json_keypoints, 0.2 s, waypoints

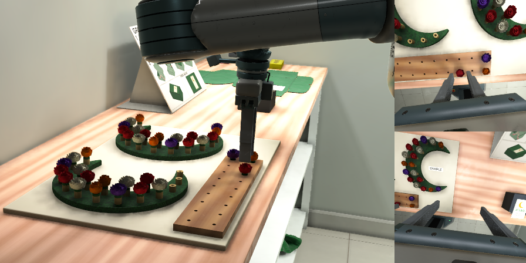R 516 -301 1103, 0 0 -100, 0 -100 0, 128. L 404 73 934, 0 0 -100, 9 -100 0, 40. Base. Camera 179 1230 1317, 27 -92 -28, -96 -29 4
{"right": {"points": [516.1, -301.1, 1222.8, 515.9, -227.1, 1102.7, 515.8, -375.1, 1102.8]}, "left": {"points": [403.7, 73.4, 1054.3, 406.4, 43.5, 934.3, 401.2, 103.4, 934.3]}, "base": [0.0, 0.0, 0.000]}

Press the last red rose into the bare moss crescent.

{"right": {"points": [516.1, -300.6, 1222.8, 516.1, -226.7, 1102.7, 516.0, -374.7, 1102.9]}, "left": {"points": [403.8, 73.9, 1024.3, 406.4, 43.5, 904.4, 401.2, 103.4, 904.2]}, "base": [-0.5, 0.0, 0.000]}
